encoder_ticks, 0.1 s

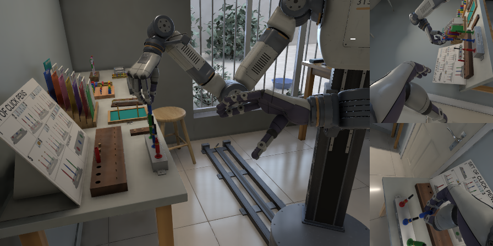R joints 22 27 58 104 26 -112 -38, 388 -609 197, 1 -1 -100, 99 -15 1, 5, tips 15 35 125, 24 55 125, 6 56 126, -10 41 61, -22 39 56. L joints 53 -6 -61 63 108 -32 -110, 564 -298 208, 48 -71 -52, 51 71 -49, 96, tips 15 12 123, 21 -106 124, 4 -106 125, -13 -107 122, -28 -104 102. Torso joints 717. Base. Camera 1085 -207 453, -85 -35 -39, -36 93 -4
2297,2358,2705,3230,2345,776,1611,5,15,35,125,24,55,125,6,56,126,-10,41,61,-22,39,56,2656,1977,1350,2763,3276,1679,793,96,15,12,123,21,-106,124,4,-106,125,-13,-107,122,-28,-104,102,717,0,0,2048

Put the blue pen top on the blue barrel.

2283,2356,2705,3240,2361,772,1621,0,15,40,123,23,53,125,6,54,124,-10,41,61,-21,39,56,2655,1976,1351,2760,3277,1678,790,96,15,12,123,21,-106,124,4,-106,125,-13,-107,122,-28,-104,102,717,0,0,2048
